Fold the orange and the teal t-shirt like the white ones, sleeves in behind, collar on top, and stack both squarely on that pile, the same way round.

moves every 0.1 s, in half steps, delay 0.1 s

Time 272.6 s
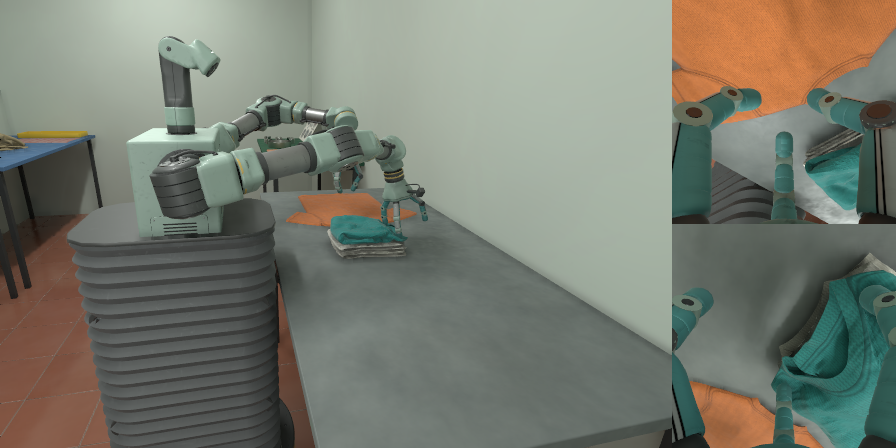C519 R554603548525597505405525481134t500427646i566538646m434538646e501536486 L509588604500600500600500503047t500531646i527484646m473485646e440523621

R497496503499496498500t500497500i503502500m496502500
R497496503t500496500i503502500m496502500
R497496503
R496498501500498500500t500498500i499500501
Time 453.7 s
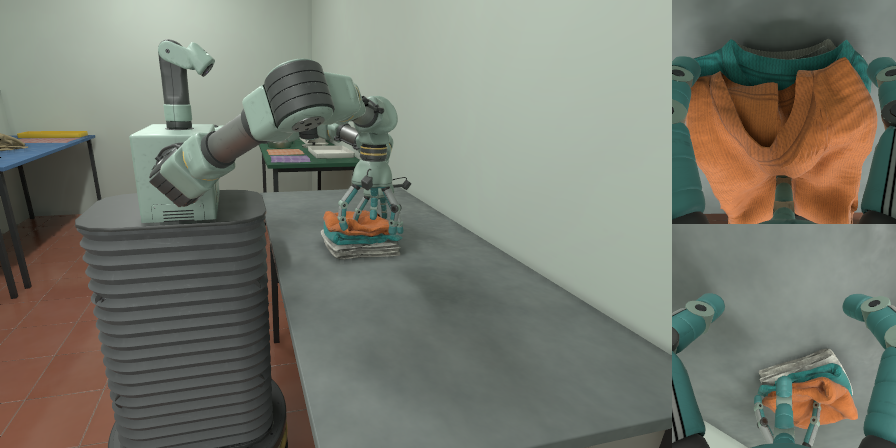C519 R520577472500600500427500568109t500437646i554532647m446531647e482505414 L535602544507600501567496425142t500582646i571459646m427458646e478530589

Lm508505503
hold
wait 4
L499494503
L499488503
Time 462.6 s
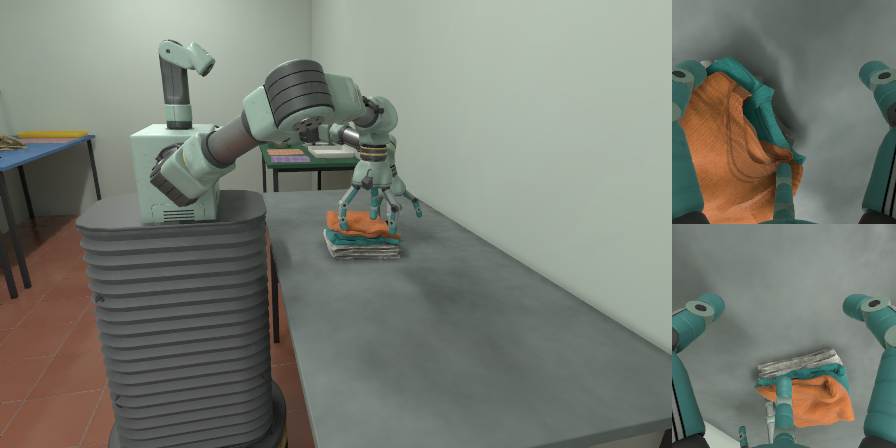C519 R520577472500600500427500568109t500437646i554532647m446531647e482505414 L549601550525597506594474520142t500577647i567461646m429459646e478532589

L502496499t500504500i503498500m497499499
L504496499t500503500
L503496497i502499500m499500500
hold
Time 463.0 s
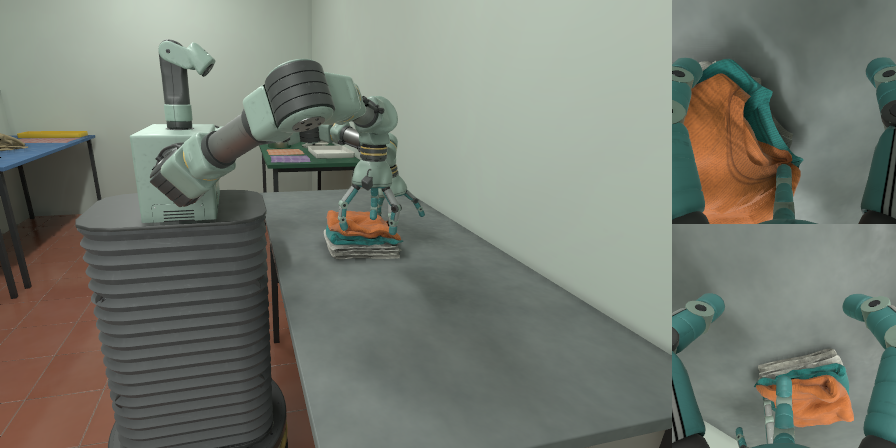C519 R520577472500600500427500568109t500437646i554532647m446531647e482505414 L550601549525597506594474520142t500582647i570459646m427458646e479532588

L501498496
L499498498m501501500
Lm501501500
Lm501501500
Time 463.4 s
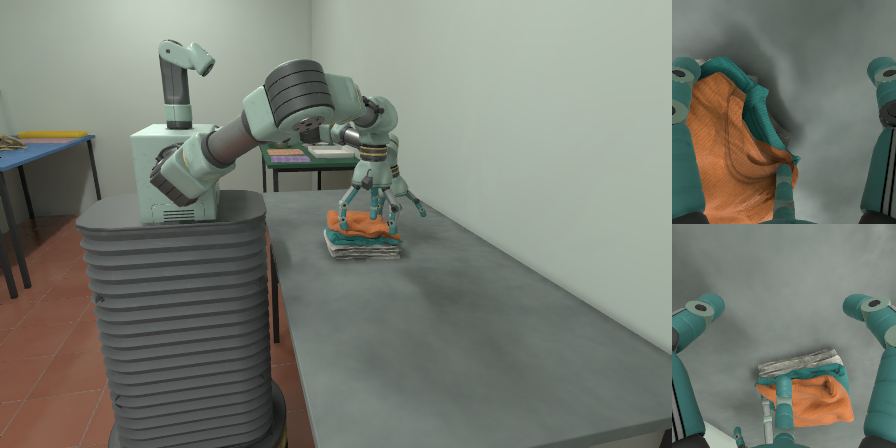C519 R520577472500600500427500568109t500437646i554532647m446531647e482505414 L551601548525597506594474520142t500582647i571459647m427458646e479533587

Lm501501500
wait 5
L496492501
L496486501
L496480501
L498476501
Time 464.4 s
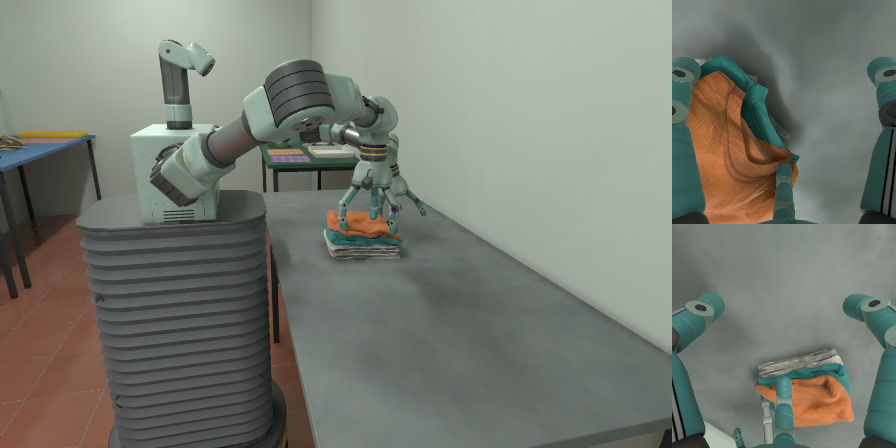C519 R520577472499600500427500568109t500437646i554532647m446531647e482505414 L551600548525597506594474520142t500582647i571459647m429459646e479532587

L498474501
L498470501
L496468501
L496464501
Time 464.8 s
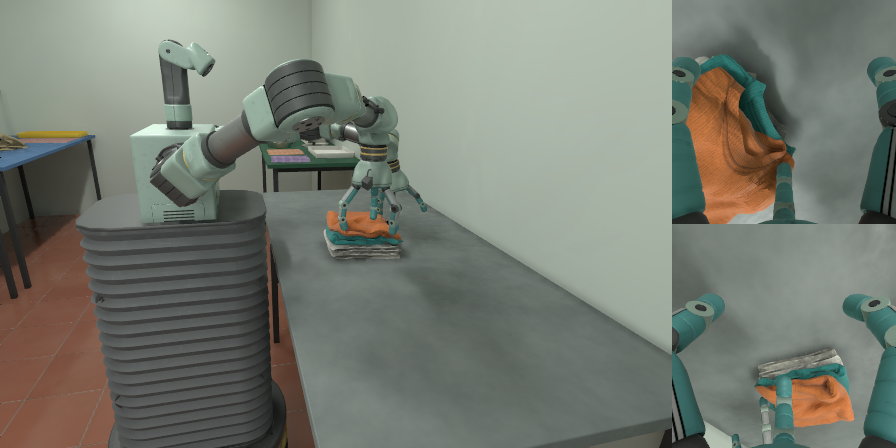C519 R520577472499600500427500568109t500437646i554532647m446531647e482505414 L551596548526597506594474520142t500582647i571459647m429459646e479530586

L497460503
L497456503
L495456504499504503500
L494456506499510503500
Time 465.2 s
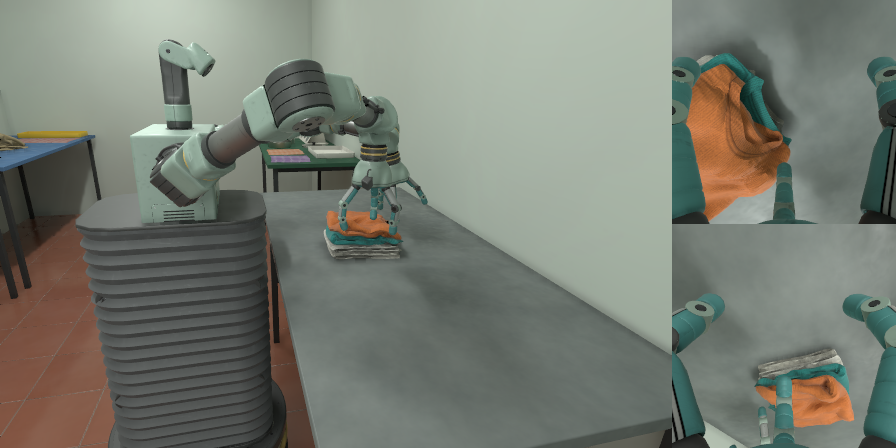C519 R520577472500600500427500568109t500437646i554532647m446531647e482505414 L551590549526597506594474520142t500582647i571459647m429459646e478527586

L492456515497514503500
L488456523497514503500
L484460530497514505500
L483462533497514505500
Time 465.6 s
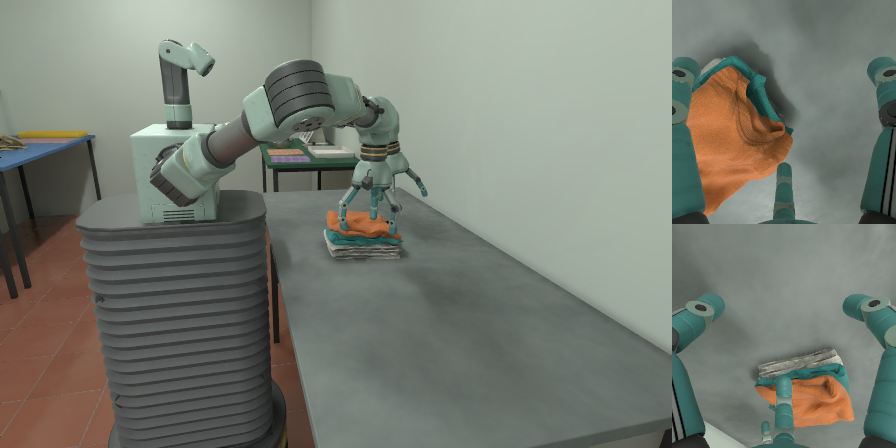C519 R520577472499600500427500568109t500437646i554532647m446531647e482505414 L550583551524597502596476514142t500582647i571459647m429459646e477523588

L483466533497516503500
L484470530497516503500
L486474530497516503500
L486476528497514505500
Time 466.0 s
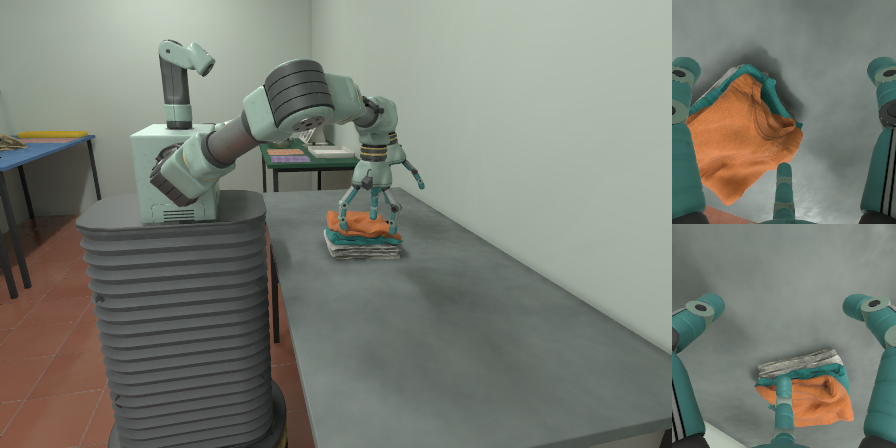C519 R520577472500600500427500568109t500437646i554532647m446531647e482505414 L548578556522598499597478505142t500582647i571459647m429459646e474520592

L487480525497514503500
L488482521497514503500
L490488514
L494492508
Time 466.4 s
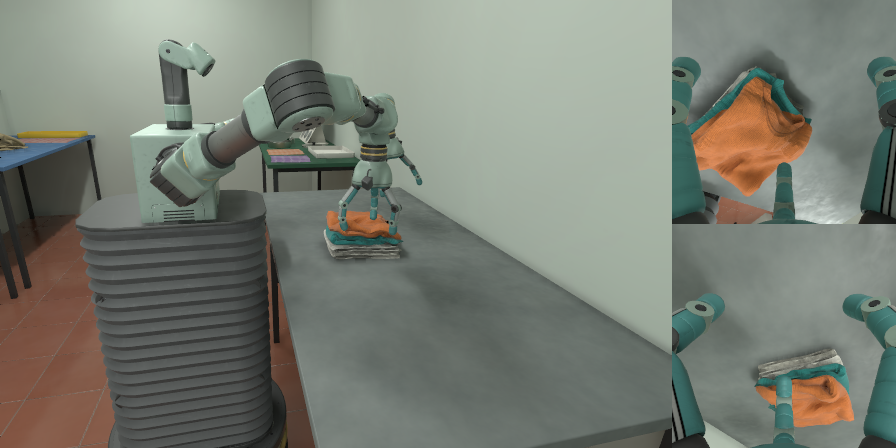C519 R520577472499600500427500568109t500437646i554532647m446531647e482505414 L546575559519598495598480498142t500582647i571459647m429459646e472519596

hold
hold
hold
hold
L488498508501494502500
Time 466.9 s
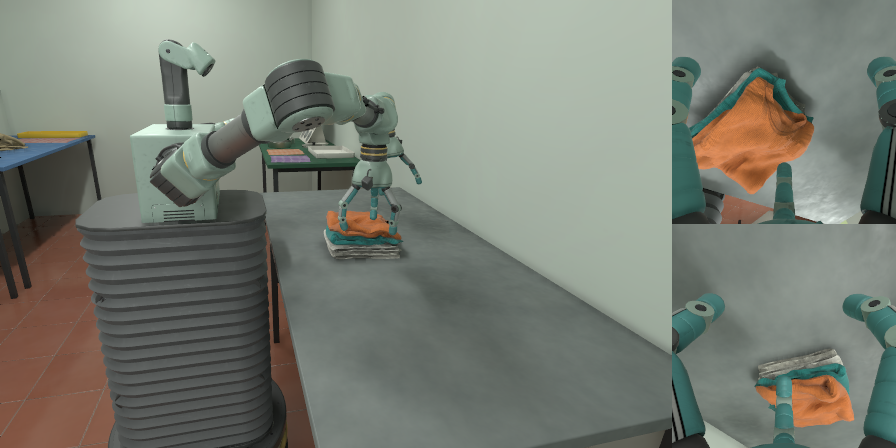C519 R520577472499600500427500568109t500437646i554532647m446531647e482505414 L546574560519598495598481497142t500582647i571459647m429459646e472518596

L478498516501486504500
L468498525500480506500
L463496529500478506500
L458496532498478507500
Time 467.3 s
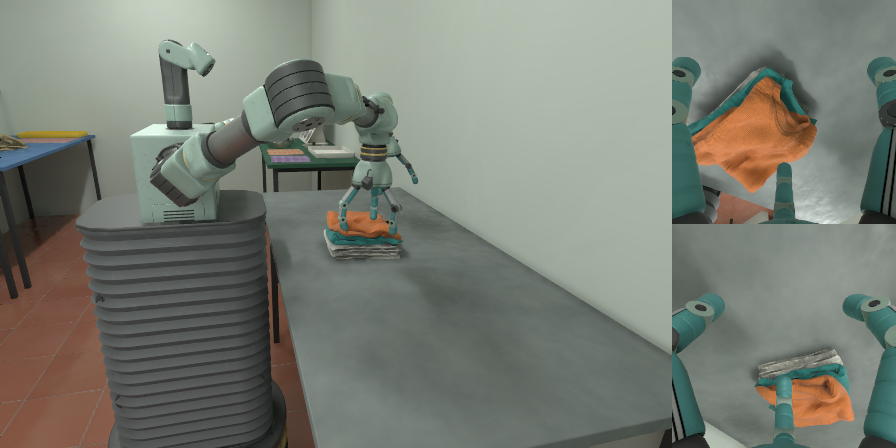C519 R520577472499600500427500568109t500437646i554532647m446531647e482505414 L543574562517598497598483504142t500582647i571459647m429459646e471517598

L453498536499478504500
L446498540499478504500
L441498546499476504500
L435496552498476507500
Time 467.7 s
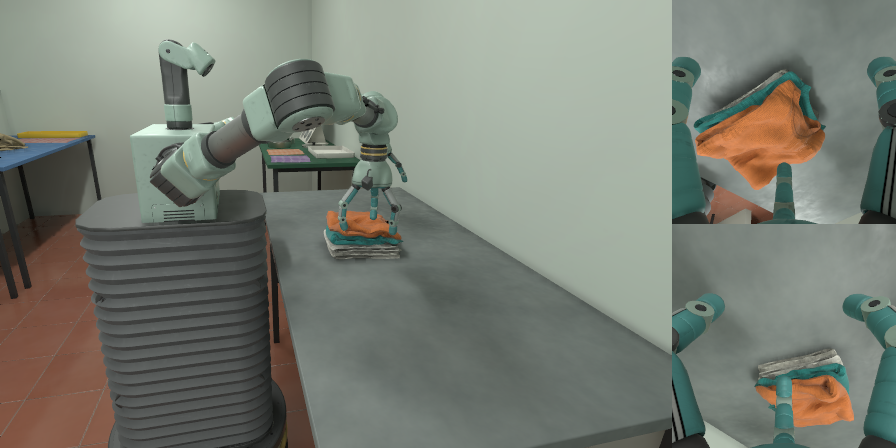C519 R520577472499600500427500568109t500437646i554532647m446531647e482505414 L535574568515599498598486516142t500582647i571459647m429459646e467516605

L428498557498478507500
L423498560498478507500
L419498562500478506500
L418498564500478506500
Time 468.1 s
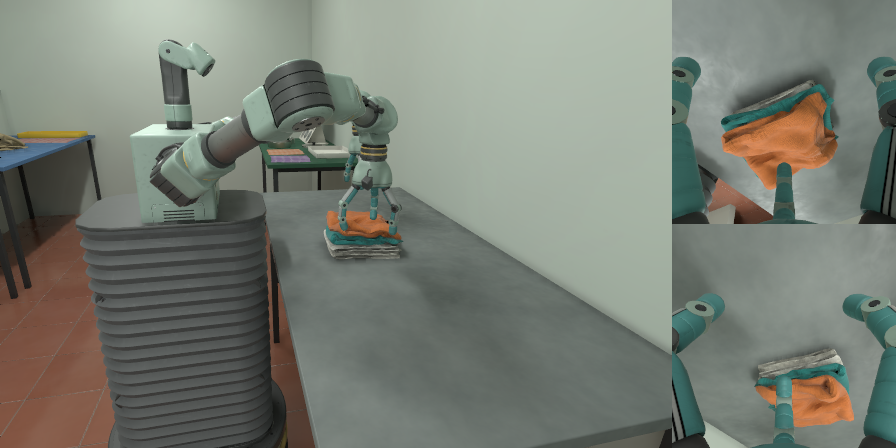C519 R520577472499600500427500568109t500437646i554532647m446531647e482505414 L524574577512599499595489529142t500582647i571459647m429459646e460515616

L418498564500478506500
L420498564498478507500
L423498560498478507500
L427498555498478507500
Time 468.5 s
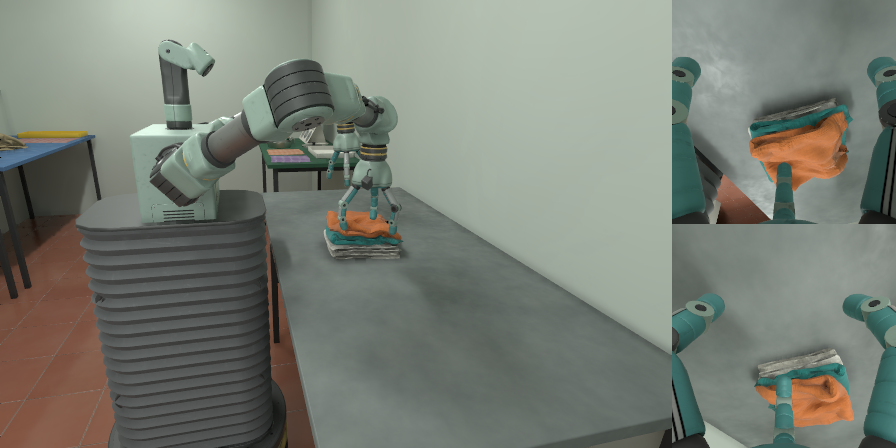C519 R520577472499600500427500568109t500437646i554532647m446531647e482505414 L511574588508600500591492542142t500582647i571459647m429459646e449514628

L434498550500478506500
L441496544500478506500
L448498540500478506500
L453496536500478506500
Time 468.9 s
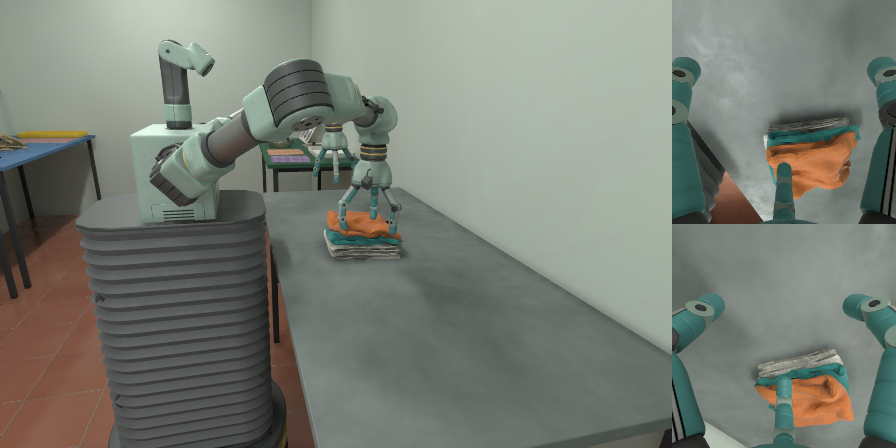C519 R520577472500600500427500568109t500437646i554532647m446531647e482505414 L500574597505600500585496553142t500582647i571459647m429459646e440515636

L460498532500478506500
L464498526500478506500
L469498522500478506500
L478498516499484504500
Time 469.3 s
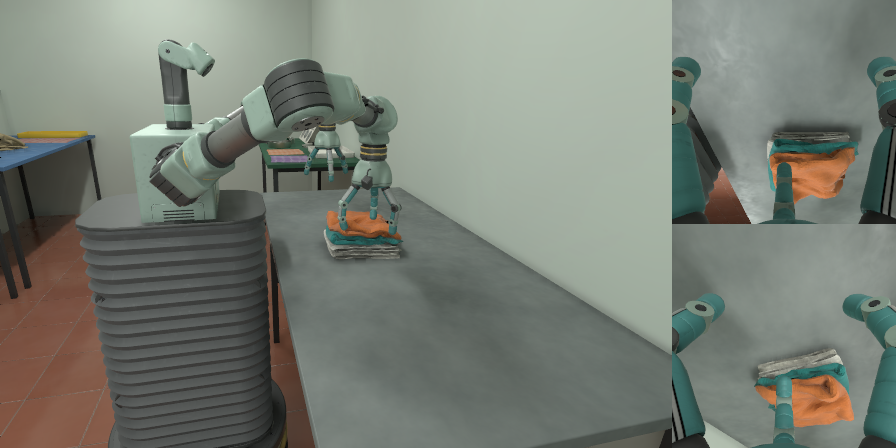C519 R520577473500600500427500568109t500437646i554532647m446531647e483505414 L494574602502600500577499563142t500582647i571459647m429459646e434515640

hold
hold
hold
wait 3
L499496496
